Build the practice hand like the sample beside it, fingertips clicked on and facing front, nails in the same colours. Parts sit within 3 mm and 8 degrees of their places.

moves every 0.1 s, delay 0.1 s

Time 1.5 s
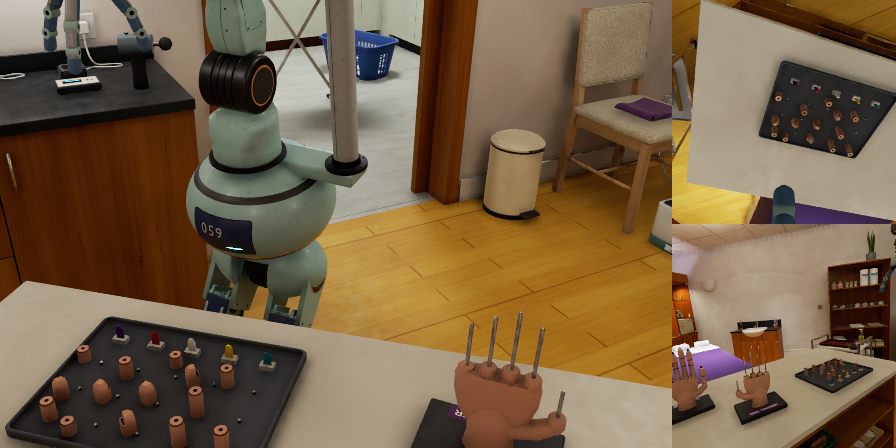C529 R410564507500600500589500455142t500418647i571541647m429541647e451507583

hold
B500501501
B500505502
B501509504
B501514507
B501518509
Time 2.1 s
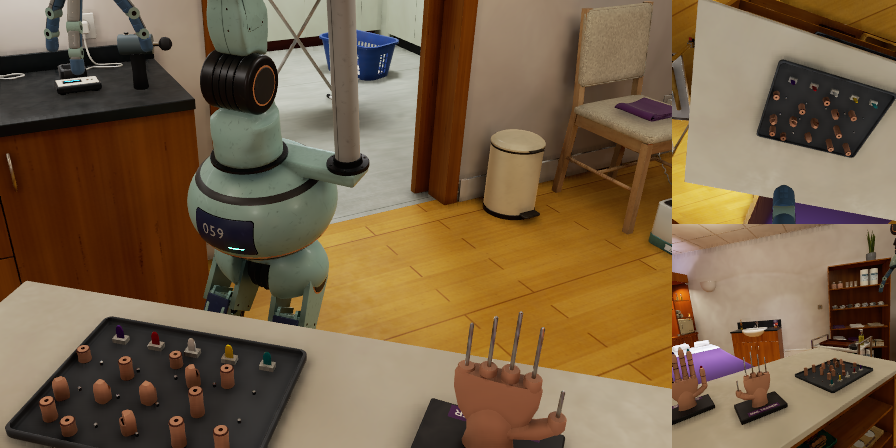C529 R413564505500600500590500456142t500418647i571541647m429541647e454507581

B502522511
B502526513
B502530514
B502532515
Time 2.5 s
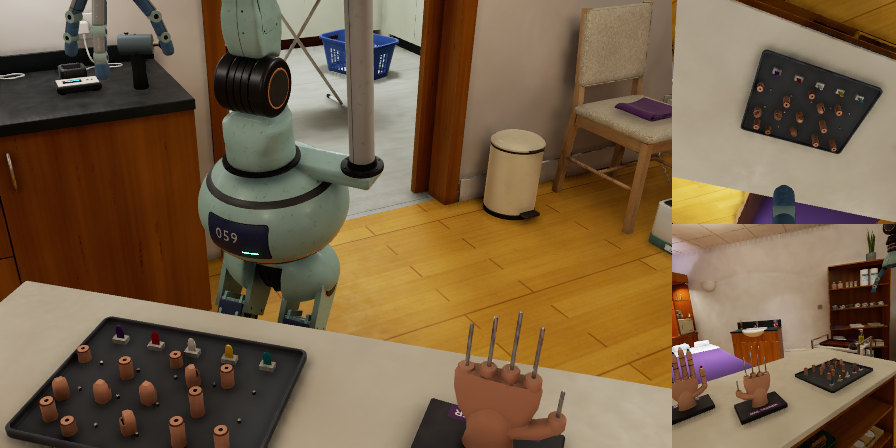C529 R426564498500600500591500459142t500418647i571541647m429541647e463507576

B502534517
B502536518
B502537518
B502538518
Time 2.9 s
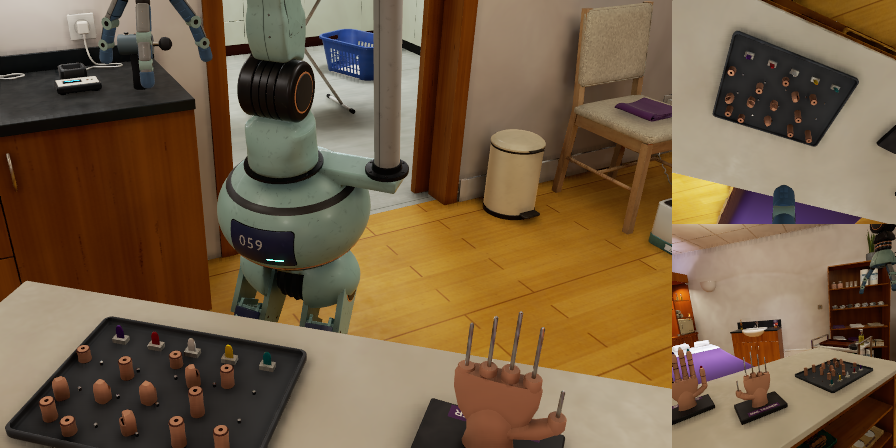C529 R444564489500600500593500464142t500418647i571541647m429541647e477507569

B502538519
B502537518
B503536518
B503534517
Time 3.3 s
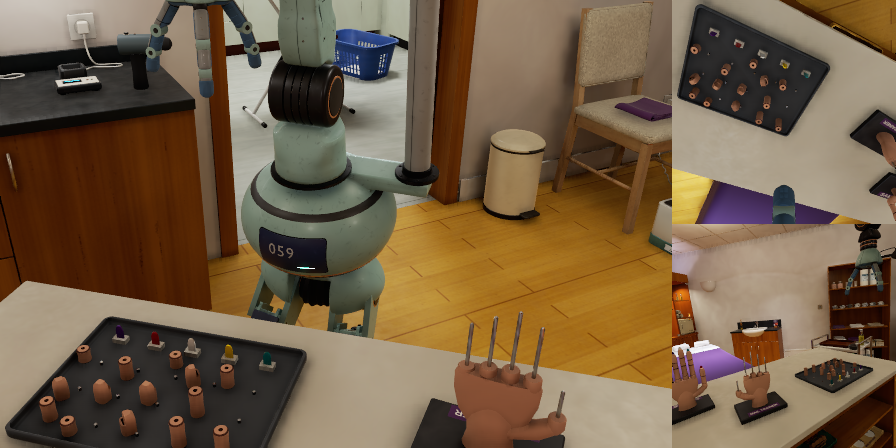C529 R462564482500600500595500469142t500418647i571541647m429541647e492507562

B502531516
B501529514
B501526512
B502522511
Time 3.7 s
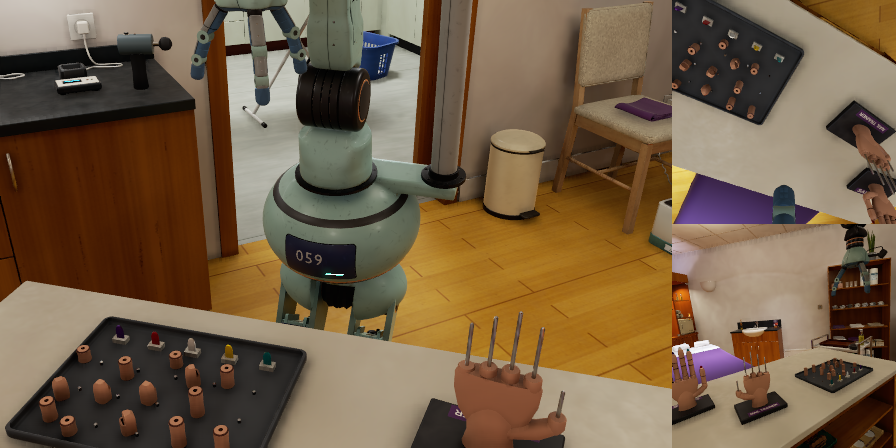C529 R478564476500600500596500473142t500418647i571541647m429541647e504507558

B502518509
B501514507
B500509504
B500505502
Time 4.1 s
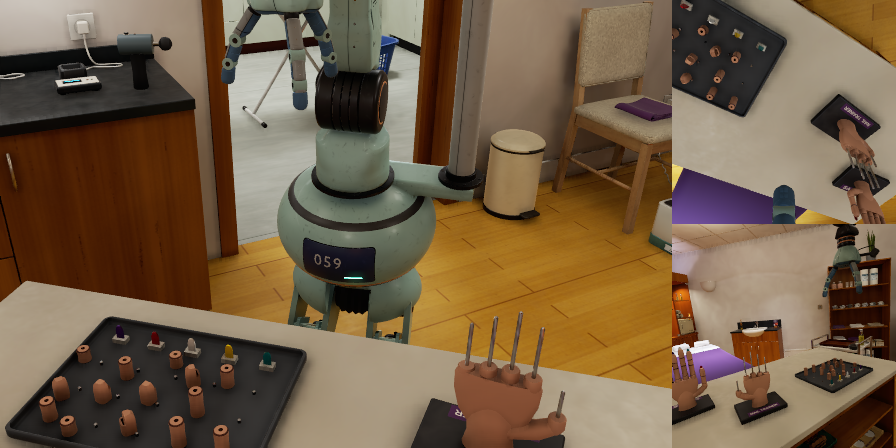C529 R487564472500600500597500476142t500418647i571541647m429541647e510507556

hold
hold
hold
hold
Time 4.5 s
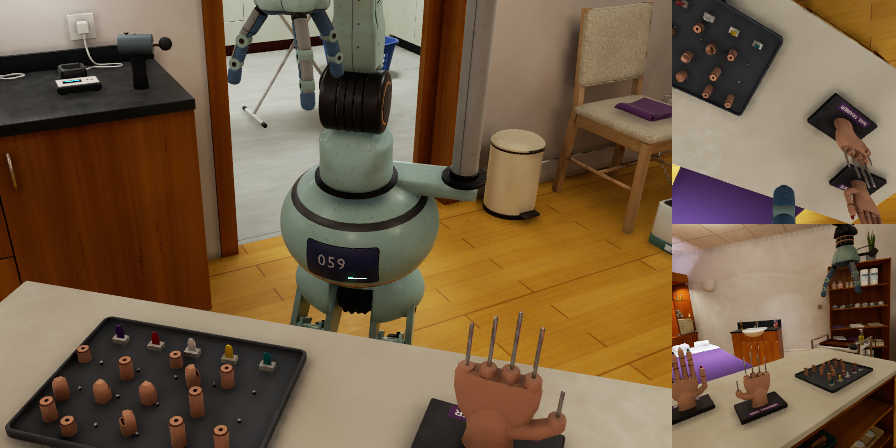C529 R488564472500600500597500476142t500418647i571541647m429541647e510507556

hold
R503499496499500499500t500507500i494497500m506497500
R507500492498499498500t500512500i490494500m510494500
R513507484495497496500t500511500i490494500m510494500
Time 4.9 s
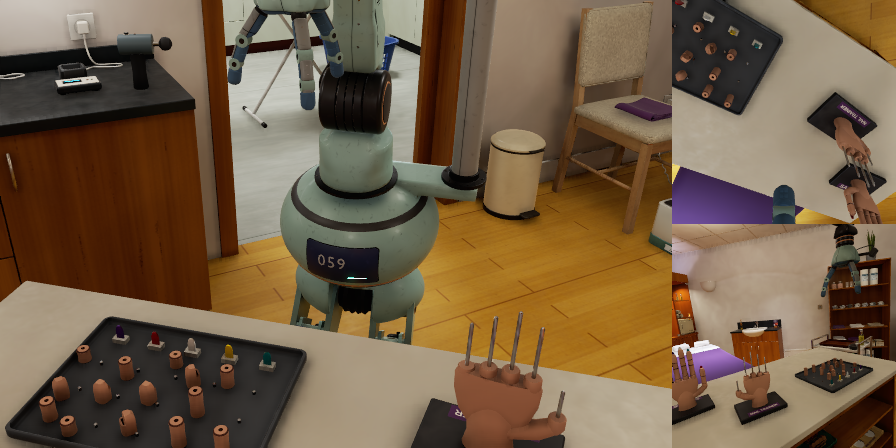C529 R489564471501600499597498476135t500425647i565538647m435538647e510507555

R519514478493496495500t500503501i494497502m506497502
R521521476491496494500t500498500i498499500m502499500
R519525479491497493500t500499499
R512522487493497494500t500502499
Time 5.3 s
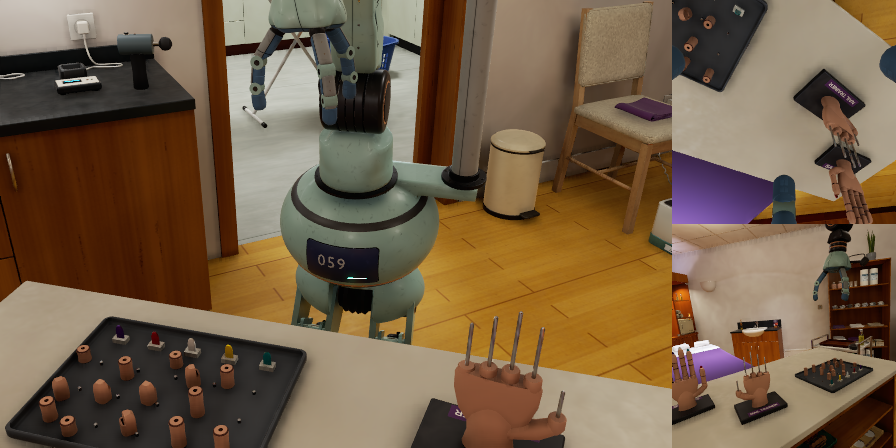C529 R497571462509599489598489482124t500428647i560534648m440534648e509507553

R504516494496498497500t500504500i497498500m503498500
R501508498t500514502i483490501m517490501
Rt500505501i496497501m504497501
Rt500498499i505503499m495503499
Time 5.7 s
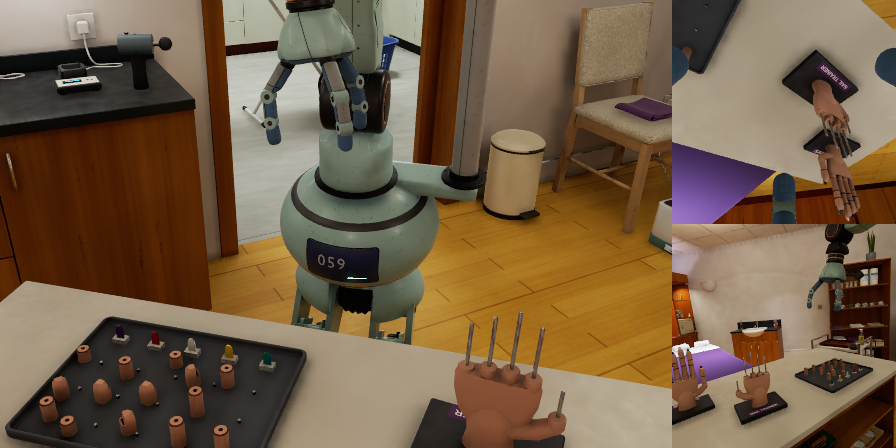C529 R499577459513598485598484485105t500437648i551530648m449530648e509508553

hold
Rt500502499i498499498m502499498
R498500500t500513500i492496499m508496499
R497500498t500514500i491495499m509495499
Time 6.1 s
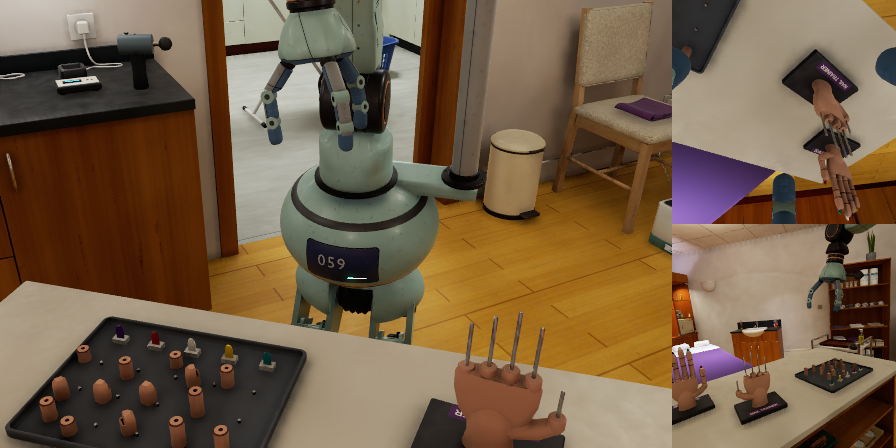C529 R499576459513598485598485485113t500435647i555532647m445532647e509508553

R494504496t500511500i490494500m510494500
R490508494t500505500i489494500m511494500
R486514492501500501500i489494500m511494500
R483519490t500504500i490494500m510494500
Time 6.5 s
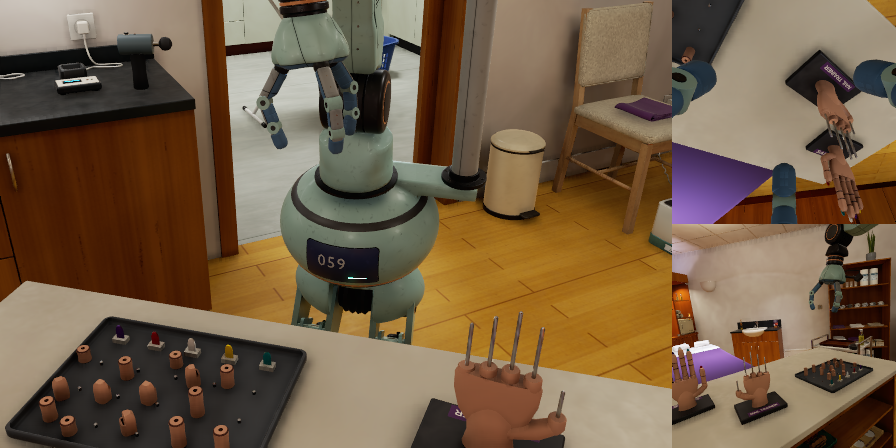C529 R496579457513598485598485485085t500448647i543525647m457525647e508508549

R482523489502500502500t500506500i490494500m510494500
R481525489502499502500t500510500i490494500m510494500
R482526490502499502500t500512500i490494500m510494500
R482527490501500502500t500512500i490494500m510494500
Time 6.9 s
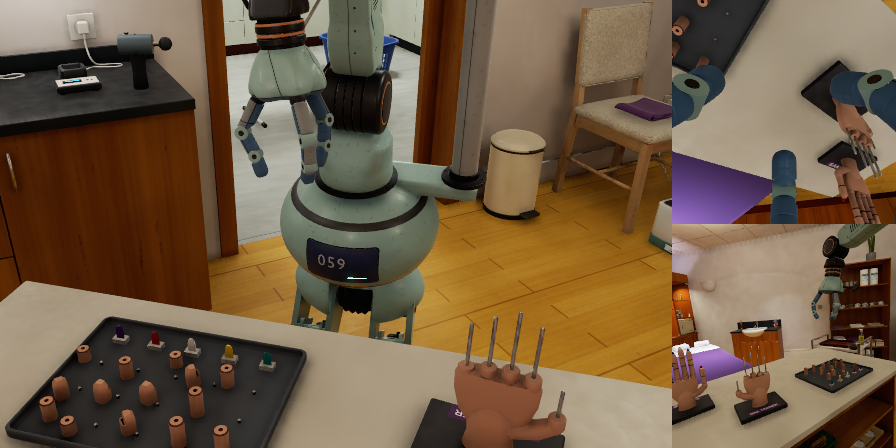C529 R487591452511599488598488486059t500458647i530517647m470517647e505510540

R483527490501500502500t500512500i490494500m510494500
R483528490502500502500t500513500i496497500m504497500
R484528490502500502500t500512500i496497500m504497500
R484529491502499502500t500505498i493496497m507496497
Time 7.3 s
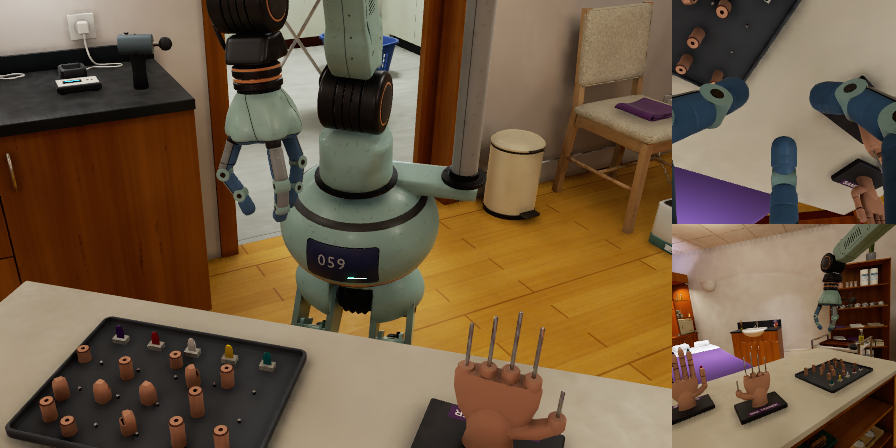C529 R480601448509599491598490485037t500471647i522513647m478513647e502513530

R484529492501499502500t500504500i498499500m502499500
R485530492501500502500t500507498i492496497m508496497
R487530492502500502500t500501500i502501501m498501501
R487531492502499503500t500499500
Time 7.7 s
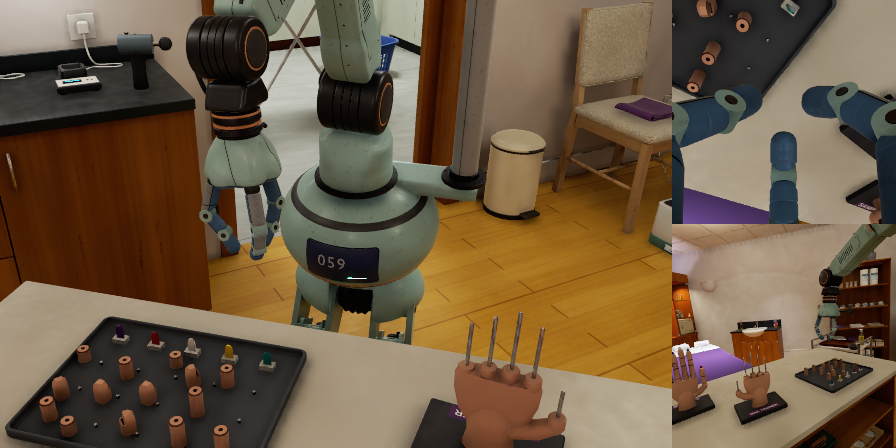C529 R474614444506600493599493486024t500479646i517510645m483510645e497517521

R488531493502499503500t500497501
R489531494t500499501
R490531494501500502500
R491532494502500502500
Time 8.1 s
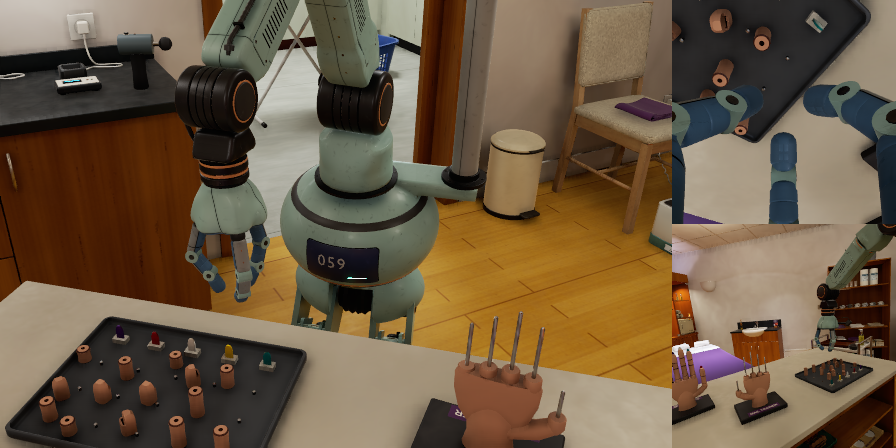C529 R468628441503600496599496487030t500477647i520511646m480511646e494523512

R493532495502500502500
R495530497501500502500
R497525498501499501500
R498520499501499501500
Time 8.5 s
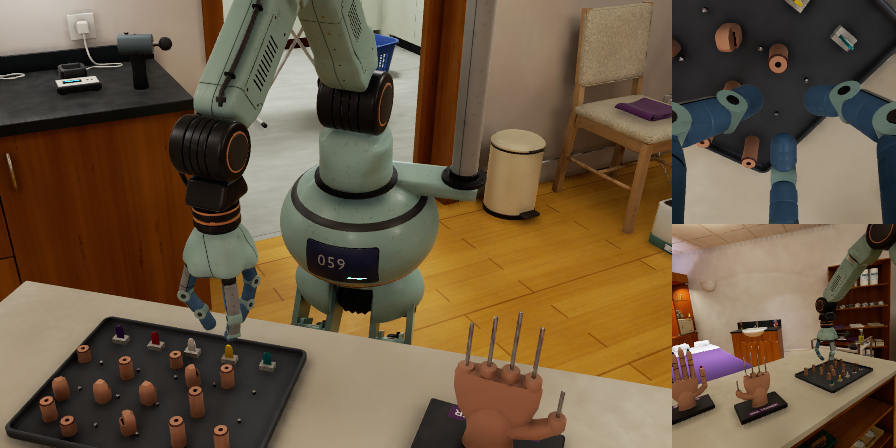C529 R465641439501600499599499487030t500477647i520511646m480511646e491529504

R499514500
R500509500
hold
hold
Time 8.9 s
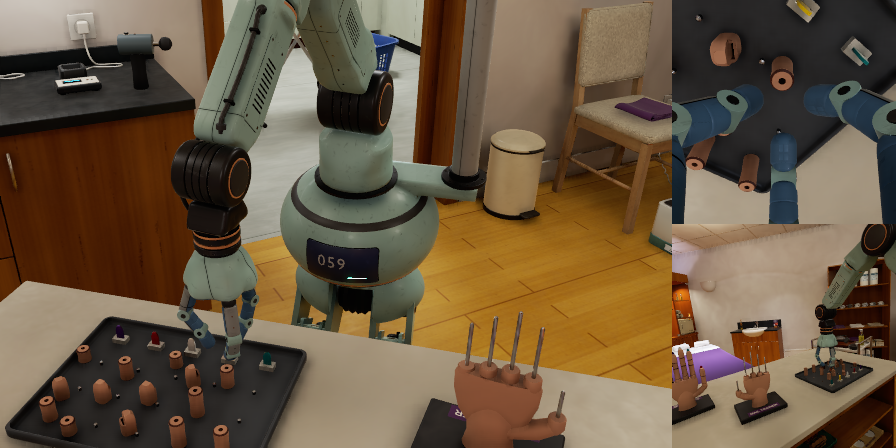C529 R465647439500600500599500488030t500477647i520511646m480511646e490531502

hold
R499508501
R498516502501500500500
R499520501
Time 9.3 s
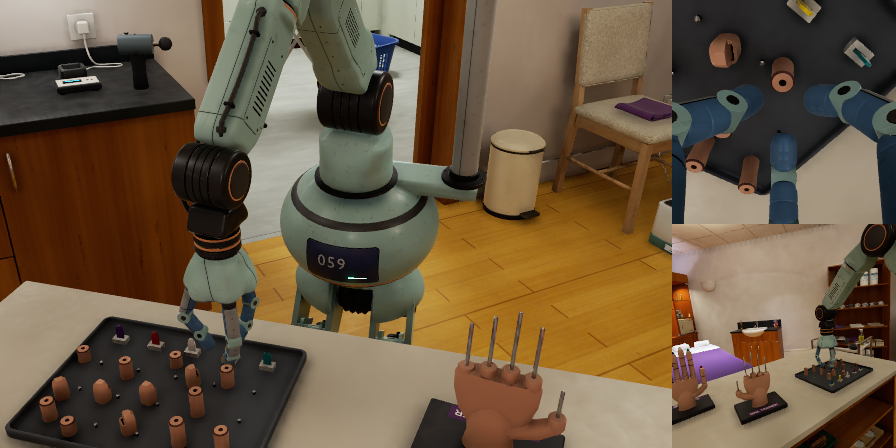C529 R465649439500600500599500488030t500477647i520511646m480511646e489532501

R500521500
R500518500
R500512500
R500506500
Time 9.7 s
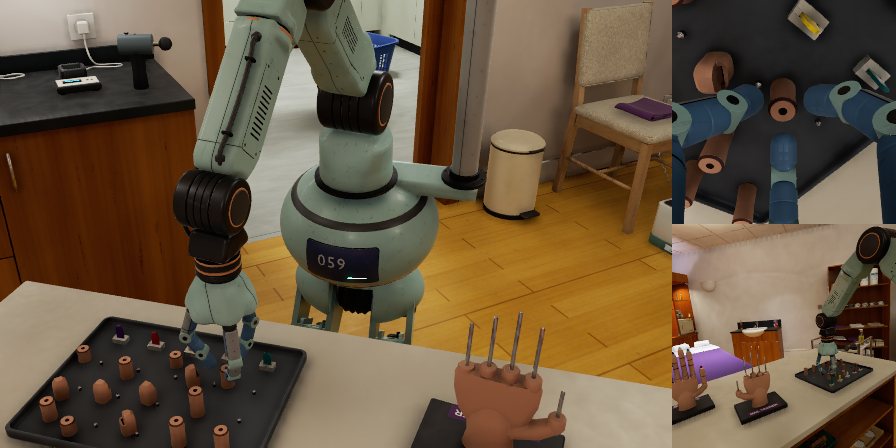C529 R464657439500600501599500488030t500477647i520511646m480511646e488536497

hold
hold
hold
Rt500505500i496498501m504498501
hold
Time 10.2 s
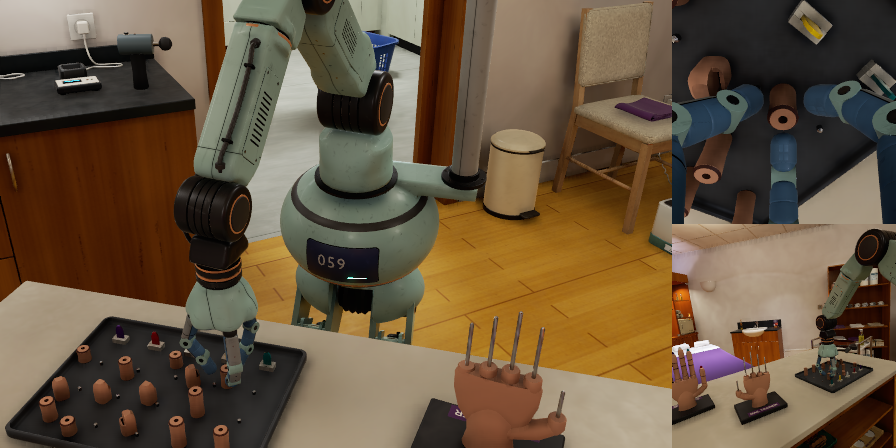C529 R464658439500600501599500488027t500479647i519511647m481511647e488536497

Rt500505500i496498500m504498500
Rt500505500i495497500m505497500
Rt500505500i495497500m505497500
Rt500505500i495497500m505497500
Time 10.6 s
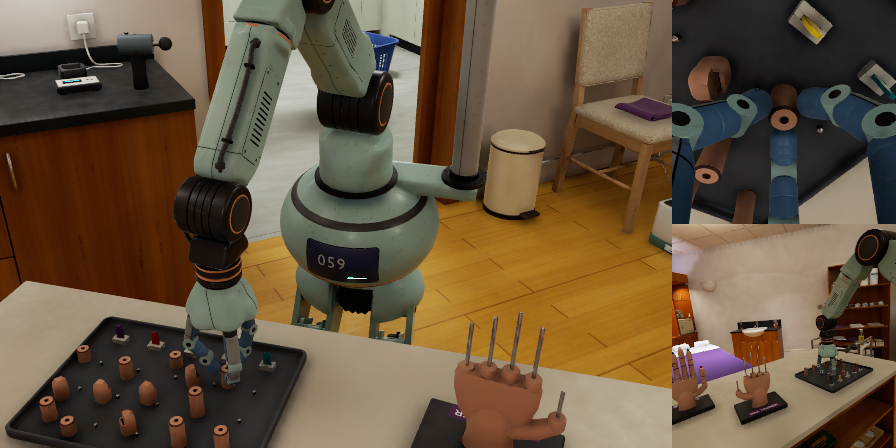C529 R464658439500600501599500488016t500484647i514508648m486508648e488536497

Rt500501499i498499499m502499499
Rt500505497i493496496m507496496
Rt500509495i488493492m512493492
Rt500511494i485492491m515492491
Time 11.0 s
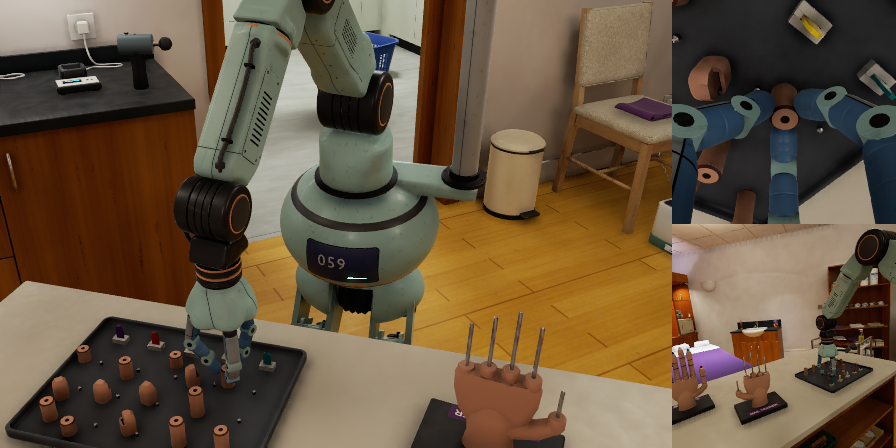C529 R464658439500600501599500488014t500485646i513507647m487507646e488536497

R500496500t500511495i486492492m514493492
R500490500
R504479498m513493493
R511467496500499500500
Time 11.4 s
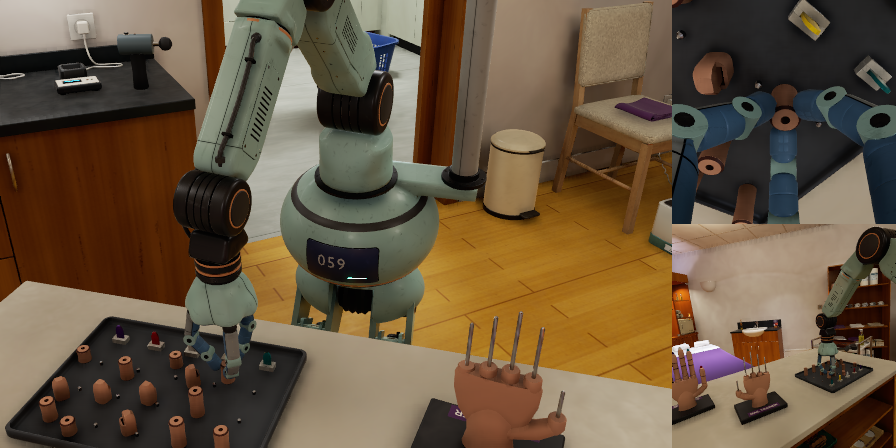C529 R465653439500600501599500488013t500486646i513507646m487507646e489534499

R520460493500497500500
R528456489500495500500
R533457487500494500500
R535458486500494500500
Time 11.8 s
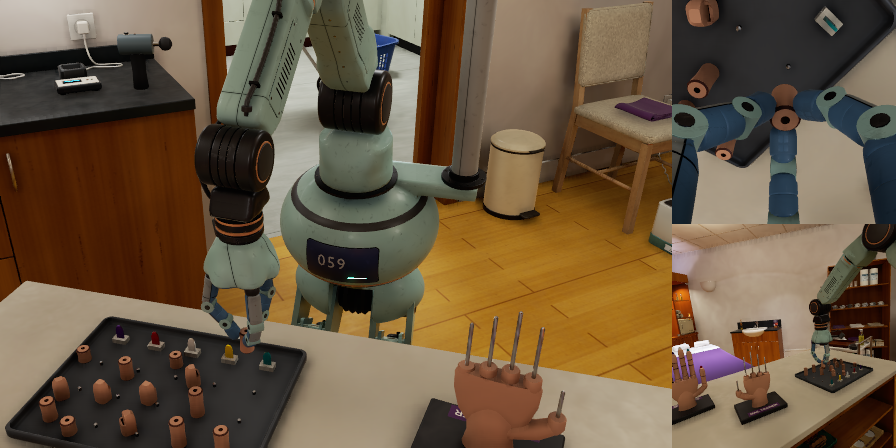C529 R476635435499600500600501494013t500486646i513507646m487507646e496527506

R537459486500494499500
R538461485500495499500
R539463485501495499500
R540463484501494500500
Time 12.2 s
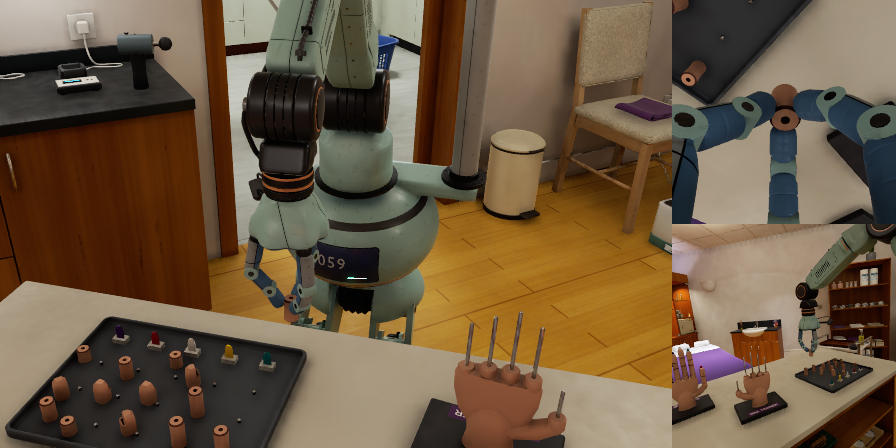C529 R493618429500600500600500502013t500486646i513507646m487507646e503523509

R541465484500494500500
R542467484500495499500
R543469483500495499500
R545470483500494499500
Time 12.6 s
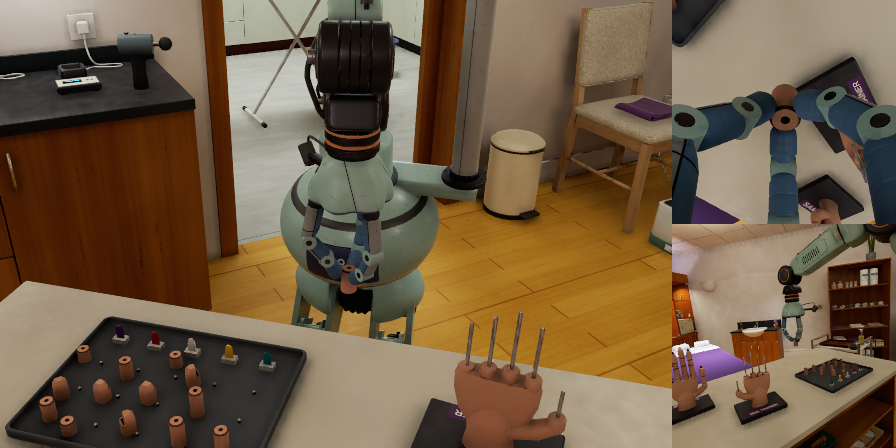C529 R511603422500600501599500510013t500486646i513507646m487507646e509524507

R546472482500494499500
R547474482500494500500
R548478481500494500500
R549482481500495499500
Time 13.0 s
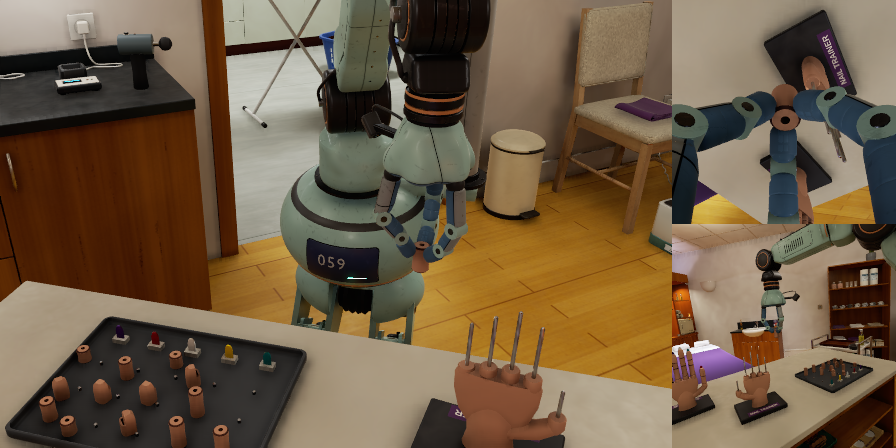C529 R534590414499600501598500520013t500486646i513507646m487507646e518530500

R552488480500495499500
R553495480500494500500m513494493
R551508480500494500500
R547522482500495499500
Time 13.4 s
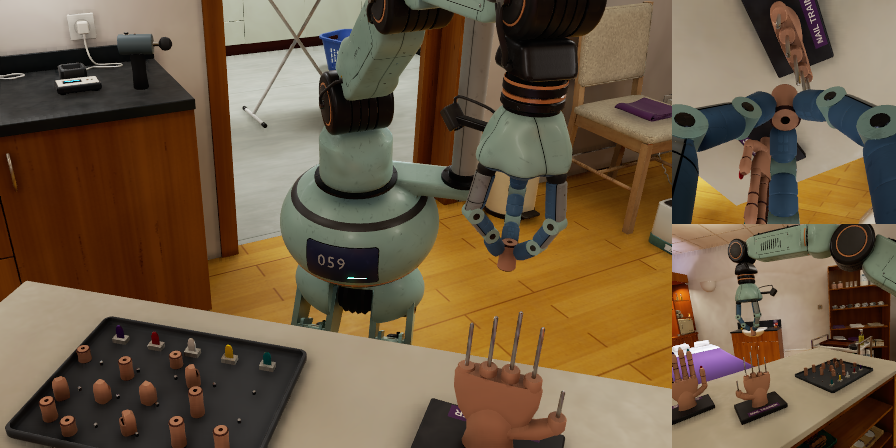C529 R556590406499600501596500528013t500486646i513507646m487507646e530546487

R539535485499495499500
R529545489499494499500
R519549493500494499500
R511550495500495500500
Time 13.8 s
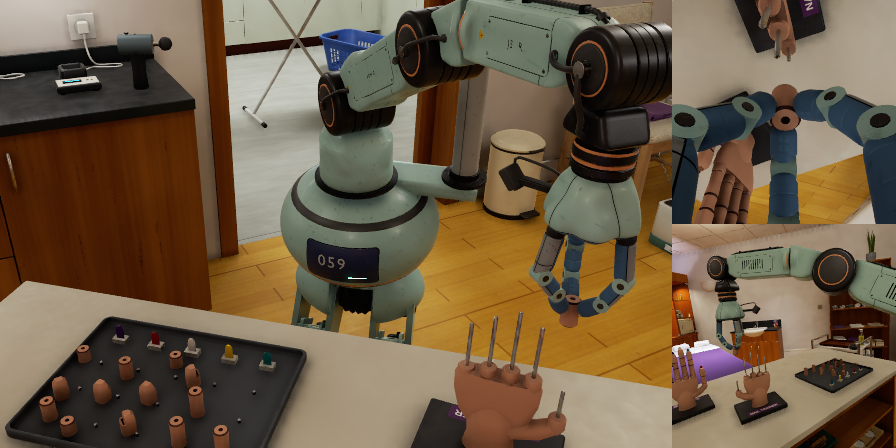C529 R567607402500600501594500535013t500486646i513507646m487507646e538557482

R505542497499497500500
R502530499
R500515500500499499500
R499506500
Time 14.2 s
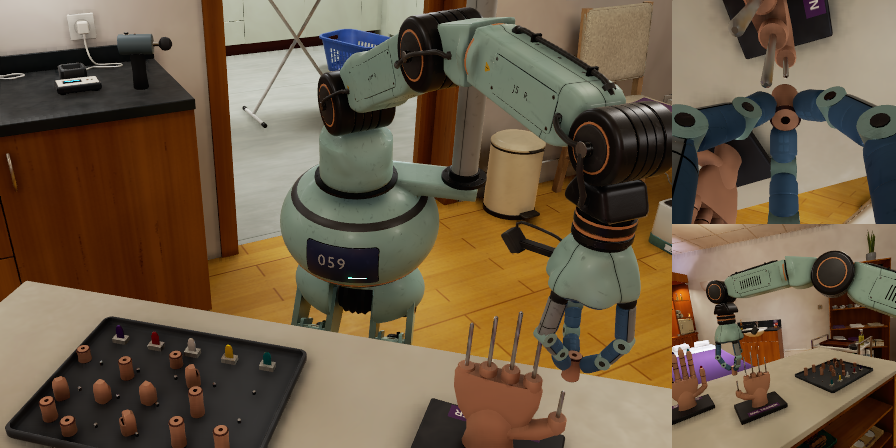C529 R568620401500600501592500538013t500486646i513507646m487507646e538558482

hold
hold
hold
R500504502500500501500
R499509503501500502500
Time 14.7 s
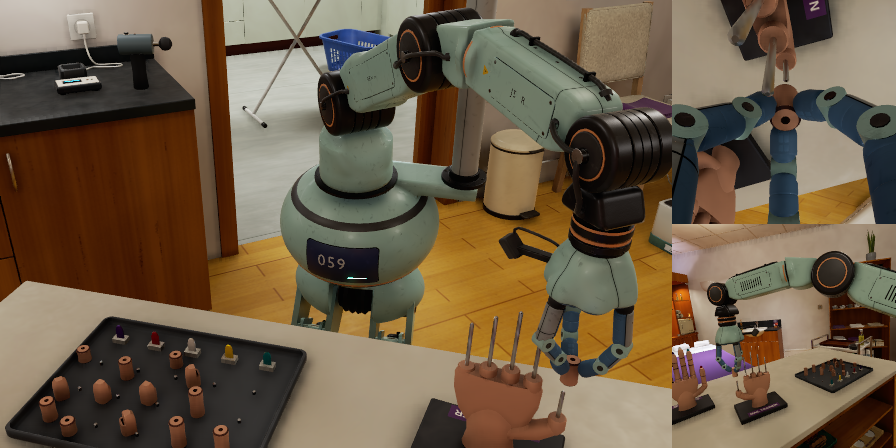C529 R568621401500600501592500538013t500486646i513507646m487507646e538557482

R499513502501500502500
R500516500
R500520500
R500523501
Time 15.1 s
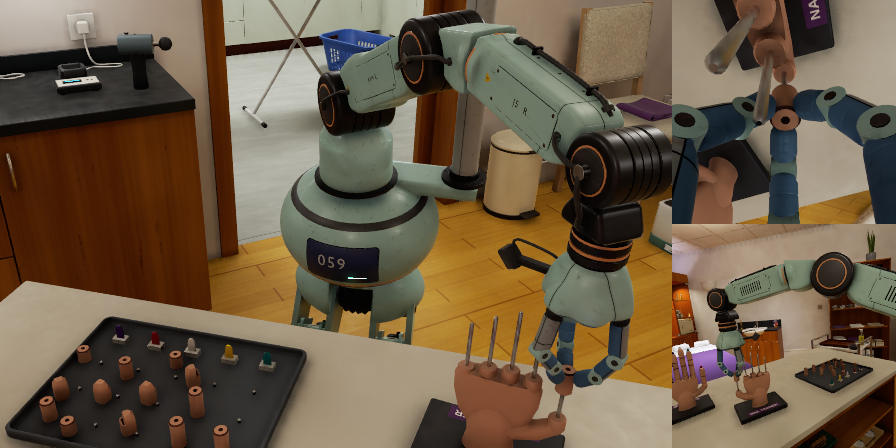C529 R568627402498600502592501538013t500486646i513507646m487507646e538558481

R500520500
R500513500
R500506500
hold
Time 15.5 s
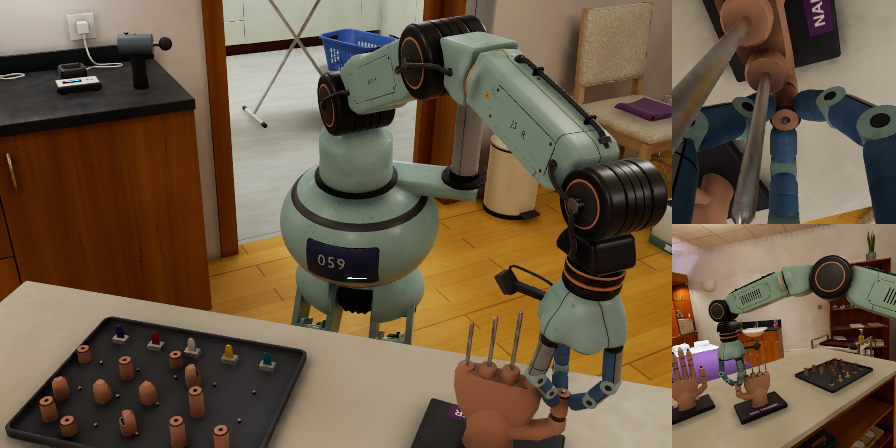C529 R568634402498600502592501538013t500486646i513507646m487507646e538560481

hold
hold
Rt500505498i493495496m507497497
R500498500t500499500i499500500m501500500
R500492500t500498500i502501500m498501500
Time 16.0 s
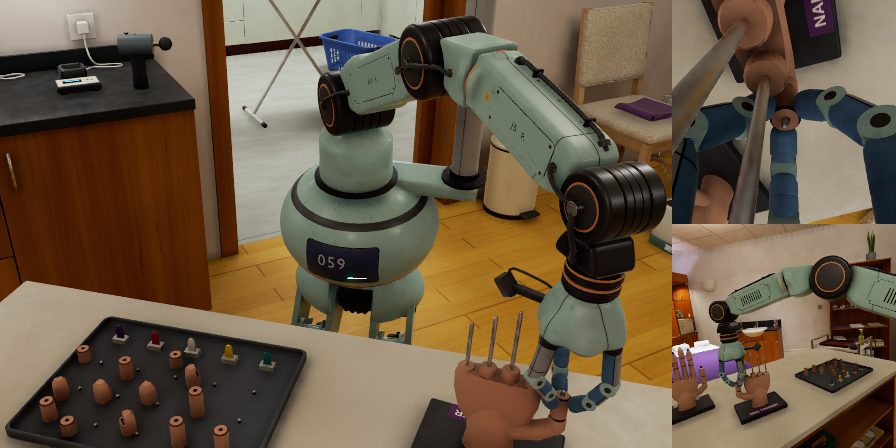C529 R568634402498600502592501538015t500485646i514507647m487507647e538560481

R499484500t500496500i503502500m496502500
R498472500500501500500t500493500i506504500m494504500
R496460500
R491453501500502500500i503502500
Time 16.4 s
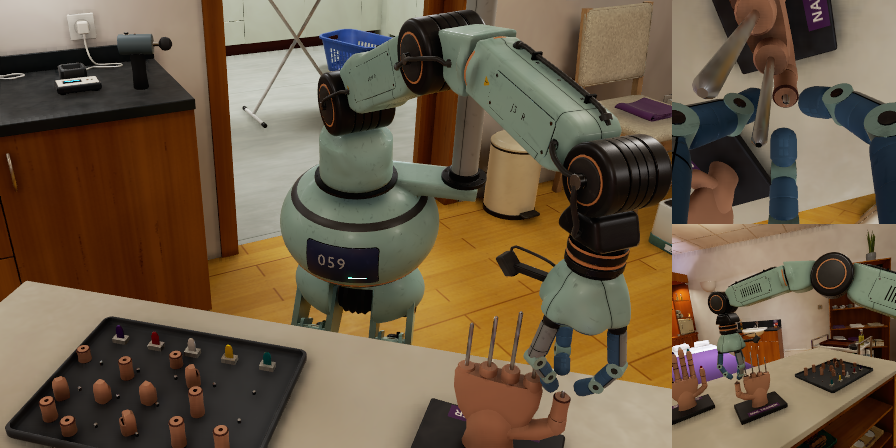C529 R567620402498600501593501537029t500478647i520511647m481511647e538557482

R485450501
R476453501500502500500
R468459501500502500500
R459471503500502500500
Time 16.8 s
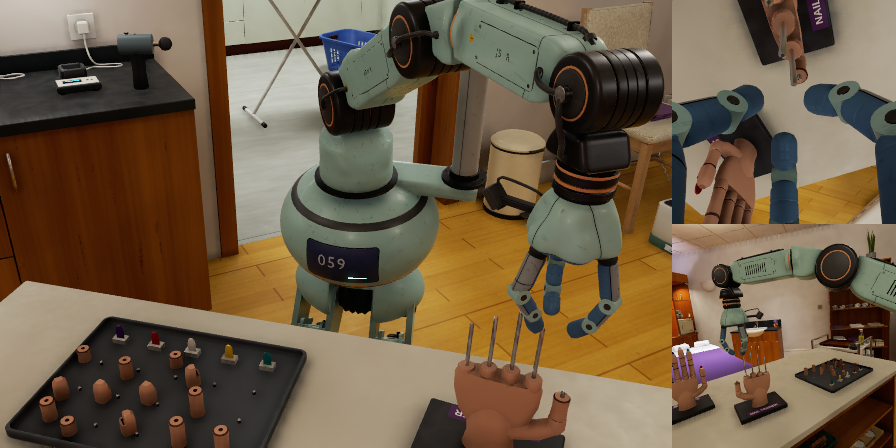C529 R557603402499600501594501535030t500477647i520511647m480512647e533552484

R452482503500502500500
R448494504500502500500
R447504503500502500500
R448511503500502500500
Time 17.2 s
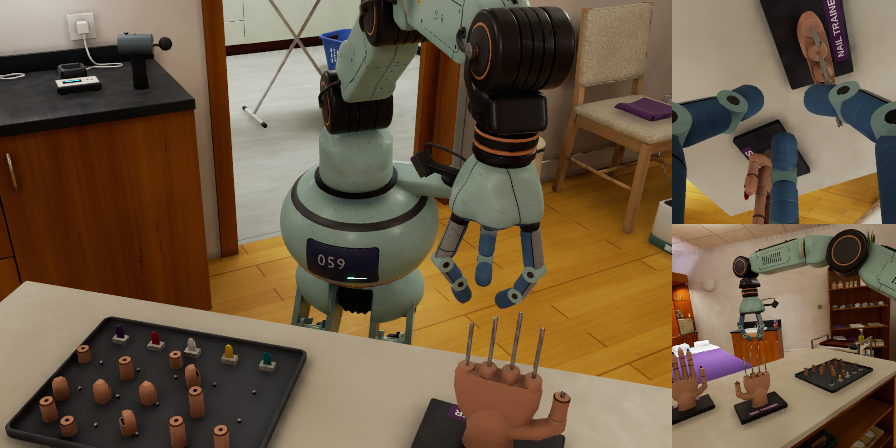C529 R536599404499600501595500532030t500477647i520511647m480512647e521542488

R450516503500502500500
R450521504
R452524503500502500500
R454526503
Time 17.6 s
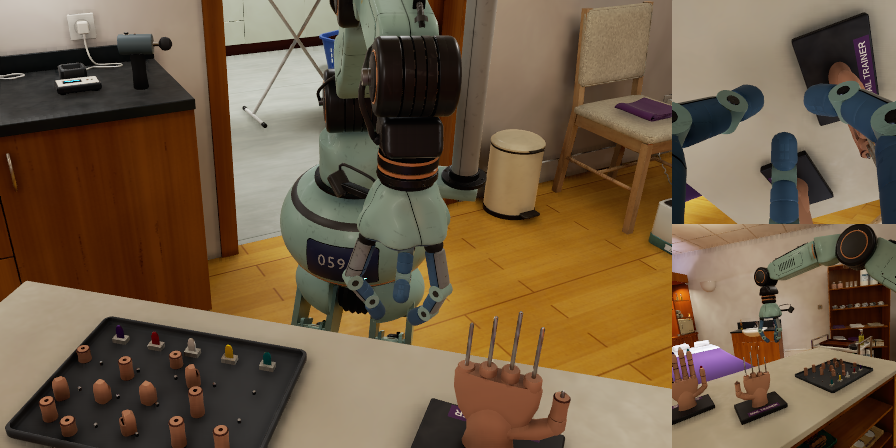C529 R514607405500600501596500529030t500477647i520511647m480512647e511539491

R454528503500502501500
R455529503500502501500
R456531503500502500500
R458533503499502500500
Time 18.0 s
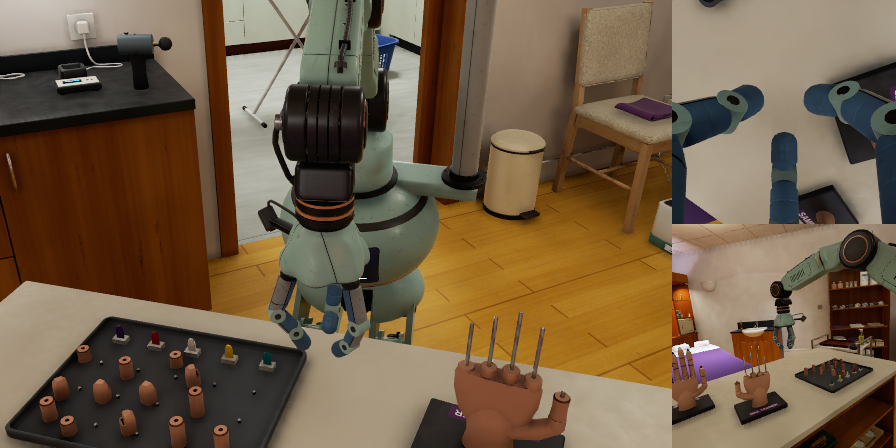C529 R492622406500600501596499526030t500477647i520511647m480512647e503540490

R459534503499502500500
R459535503500502501500
R461535502500502501500
R465536502500502500500
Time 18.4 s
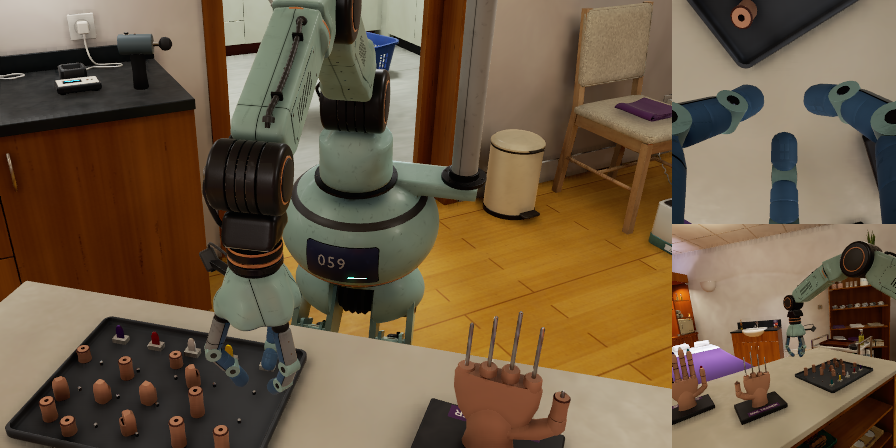C529 R475637407500600501597500523030t500477647i520511647m480512647e495546487

R470534502
R480526502
R490516501
R496508500
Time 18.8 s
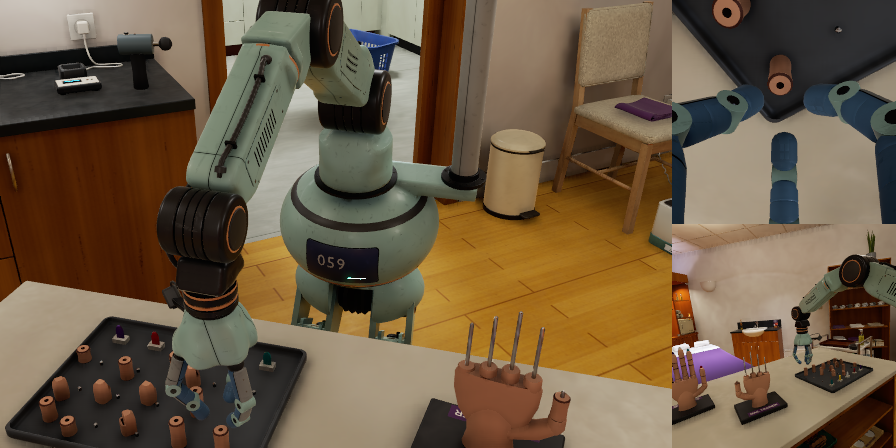C529 R467647407500600501597499523030t500477647i520511647m480512647e490552484

R499502500
hold
hold
R501505500500501500500
R501511501
